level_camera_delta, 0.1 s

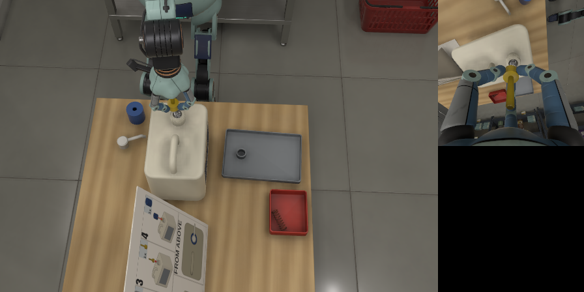R -118 1060 648, -1 100 1, 77 0 63, 23, tips 0 -19 146, 17 10 146, -17 10 146. Camera 1310, 0 89 45, 100 1 0

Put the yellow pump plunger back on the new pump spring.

R506502503500499499485t500508497i490494495m510494495
